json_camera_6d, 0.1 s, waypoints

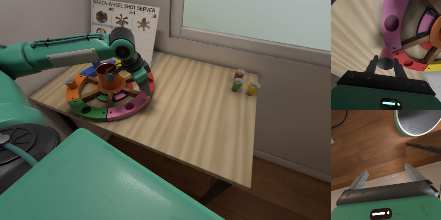R 549 285 219, 0 64 77, -85 -40 33, 110. L -79 -87 617, 23 52 82, -48 -68 56, 46. Base. Head 32 50. Camera 1318, 0 -64 -77
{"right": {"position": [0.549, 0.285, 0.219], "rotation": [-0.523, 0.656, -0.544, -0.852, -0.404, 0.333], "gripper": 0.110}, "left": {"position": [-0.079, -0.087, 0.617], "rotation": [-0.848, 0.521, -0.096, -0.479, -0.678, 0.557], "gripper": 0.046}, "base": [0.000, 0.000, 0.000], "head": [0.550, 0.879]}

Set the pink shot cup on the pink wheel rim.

{"right": {"position": [0.550, 0.285, 0.219], "rotation": [-0.523, 0.657, -0.543, -0.852, -0.403, 0.333], "gripper": 0.110}, "left": {"position": [-0.138, -0.063, 0.600], "rotation": [-0.851, 0.517, -0.097, -0.475, -0.677, 0.562], "gripper": 0.036}, "base": [0.000, 0.000, 0.000], "head": [0.547, 0.879]}
